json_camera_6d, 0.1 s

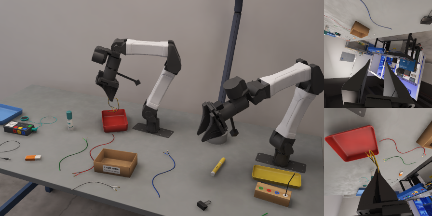R -231 -41 1555, -34 89 29, 21 37 -90, 0. L 145 101 1215, -86 51 1, 29 50 -82, 40. Camera 830, 1 -90 -45
{"right": {"position": [-0.231, -0.041, 1.555], "rotation": [0.916, 0.248, 0.316, 0.211, 0.372, -0.904], "gripper": 0.000}, "left": {"position": [0.145, 0.101, 1.215], "rotation": [0.424, 0.699, 0.576, 0.288, 0.499, -0.818], "gripper": 0.040}}

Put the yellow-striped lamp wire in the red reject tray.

{"right": {"position": [-0.232, -0.053, 1.585], "rotation": [0.917, 0.267, 0.297, 0.177, 0.395, -0.901], "gripper": 0.000}, "left": {"position": [0.147, 0.103, 1.217], "rotation": [0.434, 0.692, 0.576, 0.288, 0.499, -0.817], "gripper": 0.040}}
